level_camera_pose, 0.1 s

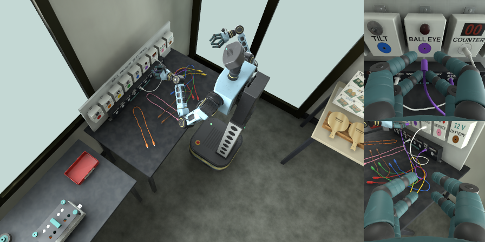R 280 1477 1438, -87 42 -24, -26 0 97, 22, tips 19 -19 131, 19 19 131, -19 19 131, -19 -19 131. L -161 1519 1191, -80 26 54, 56 0 83, 26, tips 19 22 131, 19 -20 131, -19 -9 130, -19 9 130. Base. Camera 1731, 2 89 45, 100 -3 0
R570869610413542476474500597022t500500500i500500500m500500500r500500500 L460880548420526554556500583026t500500500i500500500m500500500r500500500 B500500500

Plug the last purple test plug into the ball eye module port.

Ri500499500 L459880548420526554556500583026m500514493r500486493
